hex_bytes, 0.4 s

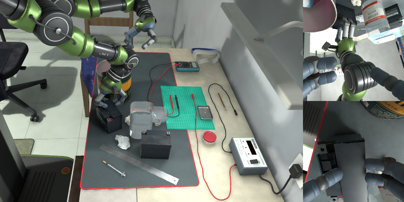R -116 776 803, -3 100 -1, 84 3 55, 30, tips 0 -24 129, 12 23 130, -12 23 130. L -20 573 946, -28 57 -77, 86 -21 -47, 46, tips 0 32 129, 12 -31 131, -12 -31 130. Base. Camera 862, 5 67 74, 100 -7 0

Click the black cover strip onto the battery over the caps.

8017DD7EF800800800E23800800800800800800800800800800800800800800800A33800800800800800800800800800800800800
